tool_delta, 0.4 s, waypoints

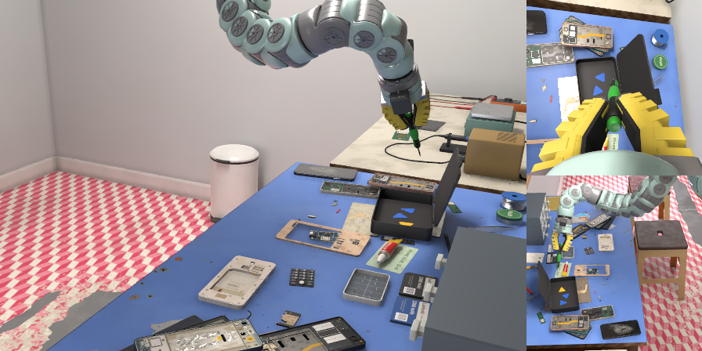R 278 249 1038, 39 80 45, 91 -28 -30, 6. Camera 472, 1 33 94, 100 -3 0

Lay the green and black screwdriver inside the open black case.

R520517518507509541494
